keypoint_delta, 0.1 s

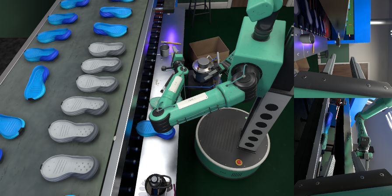R 305 1138 1049, -76 -21 -61, 39 -90 -18, 45. L 69 918 1088, -15 -1 99, 20 -98 2, 40. Base. Camera 1920, -8 78 62, 99 11 0

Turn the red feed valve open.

R571514494497515505474505526 L512526506549506500521497503 B500500500
